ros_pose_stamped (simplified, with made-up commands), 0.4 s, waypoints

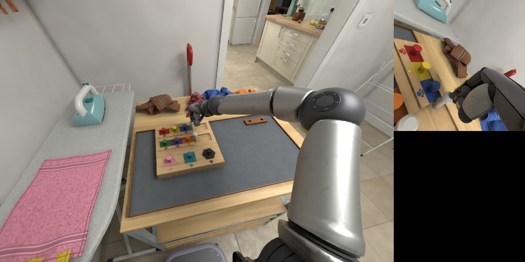R 618 -104 949, 17 13 -98, 89 41 21, 0, tips 18 37 68, 15 38 104, 5 36 62, -9 34 55. Base. Head -12 47. Camera 127 -18 1402, 67 -15 -73, -21 -98 0
pose: {position: {x: 0.6183, y: -0.1043, z: 0.9490}, orientation: {x: 0.535, y: 0.838, z: 0.101, w: 0.035}}
gripper: {position: 0.0000}
thumb: {thumb_x: 0.0181, thumb_y: 0.0371, thumb_z: 0.0678}
index: {index_x: 0.0148, index_y: 0.0383, index_z: 0.1040}
middle: {middle_x: 0.0051, middle_y: 0.0365, middle_z: 0.0623}
ring: {ring_x: -0.0086, ring_y: 0.0341, ring_z: 0.0552}
base: {forward: 0.0000, left: 0.0000, turn_left: 0.000}
head: {pan: -0.216, tilt: 0.816}

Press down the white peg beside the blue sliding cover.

pose: {position: {x: 0.6182, y: -0.1053, z: 0.9320}, orientation: {x: 0.536, y: 0.838, z: 0.096, w: 0.032}}
thumb: {thumb_x: 0.0184, thumb_y: 0.0378, thumb_z: 0.0683}
index: {index_x: 0.0137, index_y: 0.0430, index_z: 0.1050}
middle: {middle_x: 0.0050, middle_y: 0.0362, middle_z: 0.0626}
ring: {ring_x: -0.0083, ring_y: 0.0338, ring_z: 0.0558}
base: {forward: 0.0000, left: -0.0002, turn_left: 0.000}
